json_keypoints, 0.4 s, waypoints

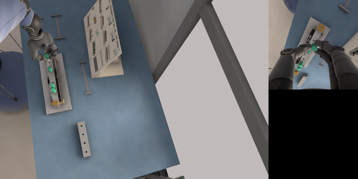R 550 -174 1010, -1 0 -100, 73 68 -1, 7, tips 0 -16 176, 15 13 178, -15 14 178. Base. Camera 876 -683 2002, 13 36 -93, 99 6 16
{"arm": {"points": [551.1, -173.4, 1130.5, 540.6, -182.9, 1010.6, 560.1, -164.8, 1010.4], "thumb": [0.0, -15.9, 176.0], "index": [15.2, 12.7, 177.6], "middle": [-15.2, 13.7, 178.0]}, "base": [0.0, 0.0, 0.000]}

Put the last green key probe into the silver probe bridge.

{"arm": {"points": [551.1, -172.8, 1119.2, 543.2, -180.0, 999.2, 557.9, -166.4, 999.1], "thumb": [0.0, -6.1, 172.1], "index": [15.2, 5.2, 174.5], "middle": [-15.2, 4.9, 174.9]}}
